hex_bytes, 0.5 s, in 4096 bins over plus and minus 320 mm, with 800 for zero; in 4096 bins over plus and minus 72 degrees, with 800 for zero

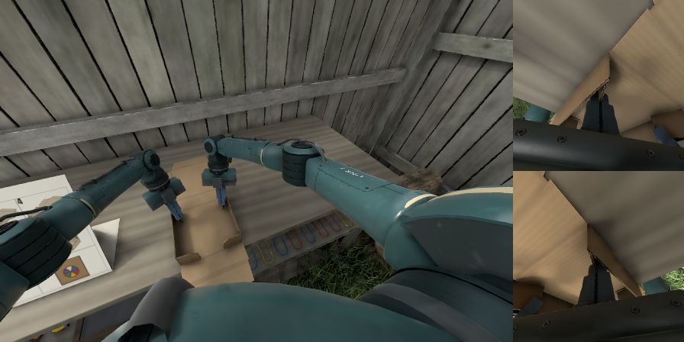R -125 537 409, 1 94 -35, 100 -1 0, 2. L -264 537 350, 26 93 -24, 68 0 73, 2. Base. Camera 1407, 0 69 73, 100 0 0

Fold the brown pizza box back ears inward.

8028268037BB80A74FFFE8027D57FF8377FB8B8FF9800800800
